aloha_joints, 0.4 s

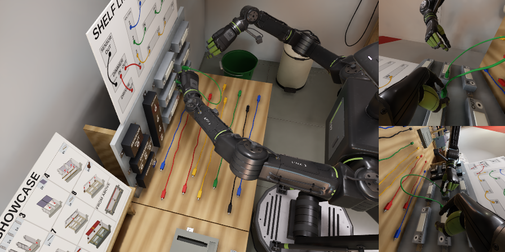R joints 60 56 -30 88 95 -66 -72, 595 -309 221, 66 5 -75, 16 97 20, 7, tips 15 30 124, 15 62 126, 7 43 74, -10 40 66, -22 39 59. L joints 101 6 -116 60 46 14 22, 674 -143 200, 70 -42 -57, 12 86 -49, 16, tips 16 -26 125, 15 -68 126, 7 -44 71, -10 -41 63, -22 -39 57. Torso joints 350. Base. Camera 362 670 1066, 20 -56 -80, -96 -28 -5
[1.764, 0.107, -2.023, 1.039, 0.799, 0.237, 0.388, 0.16, 0.016, -0.026, 0.125, 0.015, -0.068, 0.126, 0.007, -0.044, 0.071, -0.010, -0.041, 0.063, -0.022, -0.039, 0.057, 1.043, 0.970, -0.519, 1.528, 1.663, -1.154, -1.249, 0.08, 0.015, 0.030, 0.124, 0.015, 0.062, 0.126, 0.007, 0.043, 0.074, -0.010, 0.040, 0.066, -0.022, 0.039, 0.059, 0.350, 0.000, 0.000, 0.000]

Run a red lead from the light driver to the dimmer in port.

[1.771, 0.185, -1.952, 1.179, 0.795, 0.153, 0.334, 0.15, 0.015, -0.028, 0.125, 0.015, -0.066, 0.125, 0.007, -0.044, 0.074, -0.010, -0.041, 0.065, -0.022, -0.039, 0.059, 1.046, 0.972, -0.521, 1.531, 1.663, -1.159, -1.242, 0.08, 0.015, 0.031, 0.124, 0.015, 0.063, 0.126, 0.007, 0.043, 0.074, -0.010, 0.040, 0.066, -0.021, 0.039, 0.059, 0.350, 0.000, 0.000, 0.000]
